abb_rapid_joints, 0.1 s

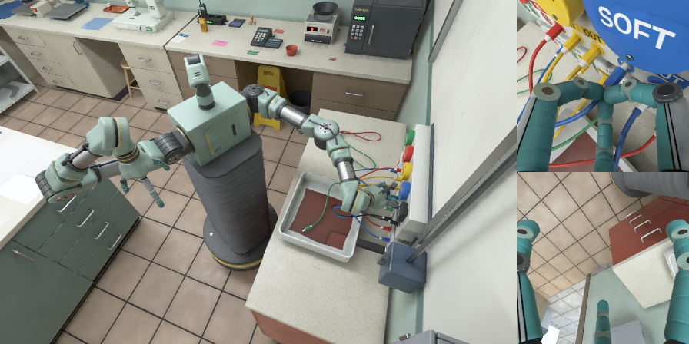R joints 163 69 -106 123 -109 162 116, 217 -347 440, 0 0 -100, 57 82 0, 142, tips 0 -82 147, 71 41 147, -71 41 147. L joints 91 13 -103 49 95 -131 -96, 686 333 210, 16 82 -55, 98 -4 22, 2, tips 0 10 131, 8 -2 135, -7 -1 135. Torso joints 434. Base. Camera 852 -349 1132, -51 33 -79, 63 77 -8
T_ROB_R: MoveAbsJ [163.0,69.1,-106.1,123.0,-109.5,162.1,116.4], vmax, fine, tool0;
T_ROB_R: g_MoveTo 142.1;
T_ROB_R: Set_thumb [0.0,-81.8,146.7];
T_ROB_R: Set_index [70.7,40.8,146.7];
T_ROB_R: Set_middle [-70.7,40.8,146.7];
T_ROB_L: MoveAbsJ [91.1,13.4,-103.2,48.8,95.1,-131.5,-95.8], vmax, fine, tool0;
T_ROB_L: g_MoveTo 1.6;
T_ROB_L: Set_thumb [0.0,10.2,130.6];
T_ROB_L: Set_index [8.4,-1.9,135.3];
T_ROB_L: Set_middle [-7.4,-0.7,134.9];
Set_torso [434.4];
Set_base [0.0,0.0,0.0];

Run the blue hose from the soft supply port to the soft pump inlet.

T_ROB_R: MoveAbsJ [162.9,69.1,-106.0,123.0,-109.4,162.1,116.5], vmax, fine, tool0;
T_ROB_L: MoveAbsJ [91.0,13.1,-103.0,47.8,94.4,-130.7,-96.8], vmax, fine, tool0;
T_ROB_L: g_MoveTo 0.0;
T_ROB_L: Set_thumb [0.0,5.2,127.6];
T_ROB_L: Set_index [-8.6,5.1,122.3];
T_ROB_L: Set_middle [9.5,5.3,121.9];
Set_base [0.1,0.0,0.0];
